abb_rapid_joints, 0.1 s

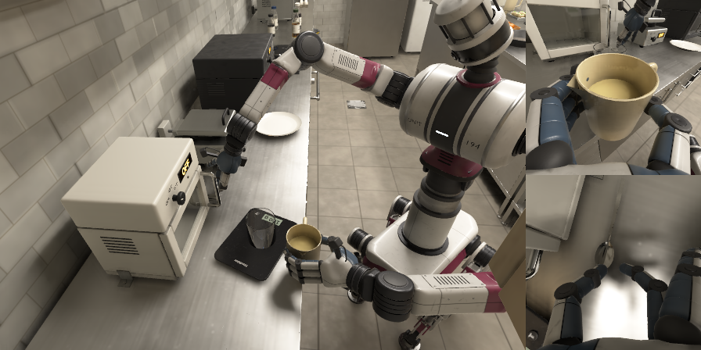R joints 134 33 19 78 111 39 -38, 711 -441 42, 39 -22 -89, -41 -91 5, 17, tips 0 -18 145, 23 98 133, 0 16 146, -23 98 133. L joints 74 22 117 63 -50 -52 17, 697 -37 86, 12 -96 -24, -99 -12 0, 76, tips 0 49 145, 23 -43 147, 0 -44 147, -23 -45 147. Torso joints 182. Camera 1037 310 718, -44 -64 -63, -79 60 -6
T_ROB_R: MoveAbsJ [134.3,32.7,18.8,77.6,111.1,39.4,-37.7], vmax, fine, tool0;
T_ROB_R: g_MoveTo 16.7;
T_ROB_R: Set_thumb [0.0,-18.1,144.8];
T_ROB_R: Set_index [23.0,98.3,133.0];
T_ROB_R: Set_middle [0.0,16.4,146.4];
T_ROB_R: Set_ring [-23.0,98.3,133.0];
T_ROB_L: MoveAbsJ [74.3,21.9,117.2,62.8,-49.7,-51.7,17.4], vmax, fine, tool0;
T_ROB_L: g_MoveTo 75.6;
T_ROB_L: Set_thumb [0.0,49.1,144.8];
T_ROB_L: Set_index [23.0,-43.4,146.5];
T_ROB_L: Set_middle [0.0,-44.1,146.7];
T_ROB_L: Set_ring [-23.0,-44.9,146.8];
Set_torso [181.8];

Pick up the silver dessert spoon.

T_ROB_R: MoveAbsJ [127.1,33.3,25.0,65.3,116.1,42.5,-46.4], vmax, fine, tool0;
T_ROB_R: Set_thumb [0.0,-17.7,144.7];
T_ROB_R: Set_index [23.0,101.5,129.9];
T_ROB_R: Set_middle [0.0,16.5,146.3];
T_ROB_R: Set_ring [-23.0,101.5,129.9];
T_ROB_L: MoveAbsJ [74.3,22.0,117.2,62.9,-49.6,-51.8,17.5], vmax, fine, tool0;
T_ROB_L: g_MoveTo 60.7;
T_ROB_L: Set_thumb [0.0,20.4,140.9];
T_ROB_L: Set_index [23.0,-27.6,144.6];
T_ROB_L: Set_middle [0.0,-27.4,145.5];
T_ROB_L: Set_ring [-23.0,-29.1,145.7];
